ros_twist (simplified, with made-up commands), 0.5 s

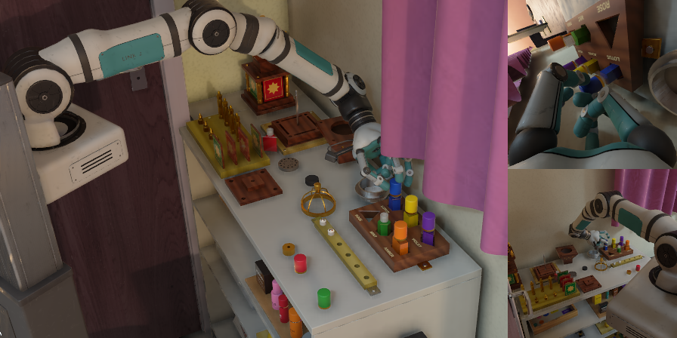R 607 -438 83, -34 -77 -53, 94 -24 -26, 28, tips 0 -19 142, -22 7 87, -9 -14 111, -18 24 151, -39 -13 146. Base. Camera -594 -1286 1115, 57 61 -55, 69 -72 -8

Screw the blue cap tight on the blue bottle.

twist: {linear: {x: 0.000, y: 0.000, z: 0.000}, angular: {x: 0.00, y: 0.00, z: 0.00}}
gripper: {position: 0.033}
thumb: {thumb_x: 0.000, thumb_y: -0.006, thumb_z: 0.007}
index: {index_x: 0.000, index_y: 0.000, index_z: 0.000}
middle: {middle_x: 0.000, middle_y: 0.000, middle_z: 0.000}
ring: {ring_x: 0.012, ring_y: -0.014, ring_z: -0.010}
little: {little_x: 0.000, little_y: 0.000, little_z: 0.000}
cmd_vel: {linear: {x: 0.000, y: 0.000}, angular: {z: 0.000}}
